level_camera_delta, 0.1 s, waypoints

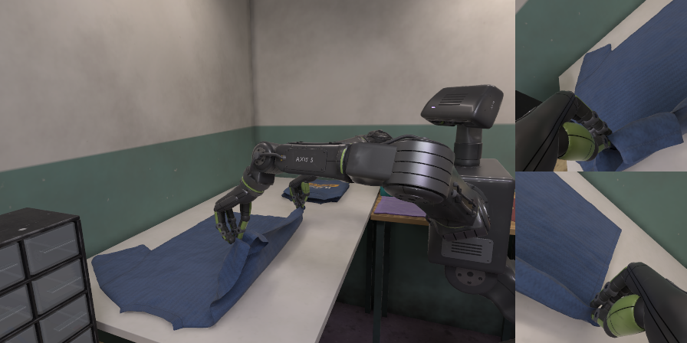R 144 384 1211, 1 100 -1, -90 1 44, 0, tips 14 40 124, 21 51 126, 3 50 125, -12 47 122, -28 49 109. L -63 311 761, 1 100 0, 90 -1 -44, 0, tips 14 -42 125, 22 -52 126, 5 -52 126, -13 -47 122, -28 -49 109. Base. Camera 461, -1 20 98, 100 4 0

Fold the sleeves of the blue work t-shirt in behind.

R490498507497500491500t508542473i497474486m502488493r500500500l500500500 L470499512500500501500t507456472i497527486m500514493r500499500l500500500 B501500500
